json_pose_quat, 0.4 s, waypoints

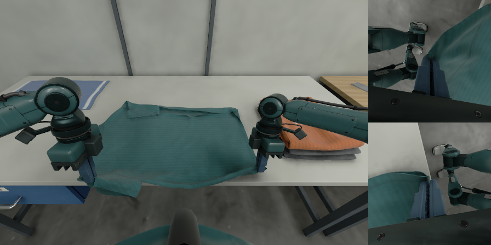R 405 -247 876, -33 0 -94, -94 -1 33, 3. L 322 235 967, -23 2 -97, 97 0 -23, 2. Base. Head 0 42. Camera 113 0 1335, 74 0 -67, 0 -100 0
{"right": {"position": [0.405, -0.247, 0.876], "rotation": [0.117, 0.699, -0.695, -0.120], "gripper": 0.003}, "left": {"position": [0.322, 0.235, 0.967], "rotation": [0.089, -0.704, -0.701, 0.076], "gripper": 0.002}, "base": [0.000, 0.000, 0.000], "head": [0.000, 0.731]}

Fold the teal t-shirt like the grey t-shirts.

{"right": {"position": [0.419, -0.246, 0.883], "rotation": [0.157, 0.691, -0.687, -0.160], "gripper": 0.001}, "left": {"position": [0.365, 0.235, 0.992], "rotation": [0.120, -0.700, -0.697, 0.103], "gripper": 0.000}, "head": [0.000, 0.729]}
